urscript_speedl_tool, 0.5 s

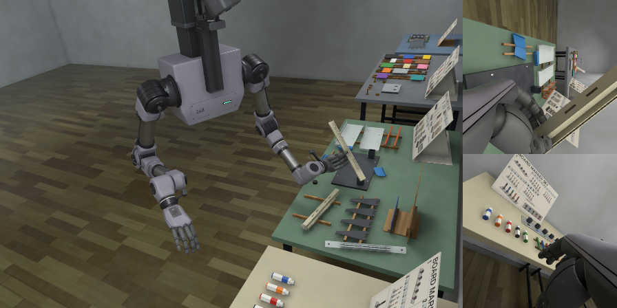R -248 870 949, 4 96 -28, 59 -25 -77, 96, tips 15 -12 123, 26 105 124, 5 106 125, -16 106 122, -40 102 103. L 455 896 1507, 94 -32 15, -10 -63 -77, 14, tips 15 -32 124, 22 -61 124, 5 -60 125, -12 -60 121, -30 -57 109. Base. Camera 1095, -5 49 87, 99 10 0

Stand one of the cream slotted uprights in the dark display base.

speedl(in_tool([0.000, 0.000, 0.000, 0.00, 0.00, 0.00]), a=5) # right
rq_move(0) # right
set_thumb([0.000, 0.000, 0.000]) # right
set_index([0.000, 0.000, 0.000]) # right
set_middle([0.000, 0.000, 0.000]) # right
set_ring([0.000, 0.000, 0.000]) # right
set_little([0.000, 0.000, 0.000]) # right
speedl(in_tool([0.002, -0.005, 0.064, -0.39, -0.35, 0.48]), a=5) # left
rq_move(255) # left
set_thumb([0.002, 0.001, 0.002]) # left
set_index([0.000, 0.000, 0.000]) # left
set_middle([0.000, 0.000, 0.000]) # left
set_ring([0.000, 0.000, 0.000]) # left
set_little([0.000, 0.000, 0.000]) # left
set_base([0.000, 0.000, 0.000])
